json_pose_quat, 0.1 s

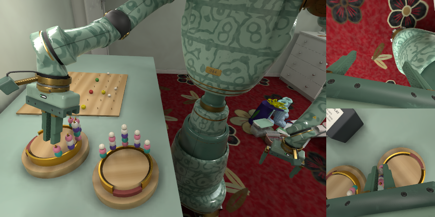R 654 -218 947, 33 5 -94, 15 -99 0, 13. L 88 354 655, -1 1 -100, 0 -100 -1, 110. Base. Camera 803 160 1282, -72 -39 -57, -53 85 8
{"right": {"position": [0.654, -0.218, 0.947], "rotation": [0.013, -0.983, -0.074, -0.168], "gripper": 0.013}, "left": {"position": [0.088, 0.354, 0.655], "rotation": [0.003, -1.000, 0.000, 0.003], "gripper": 0.110}, "base": [0.000, 0.000, 0.000]}

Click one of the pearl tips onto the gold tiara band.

{"right": {"position": [0.654, -0.218, 0.944], "gripper": 0.000}}
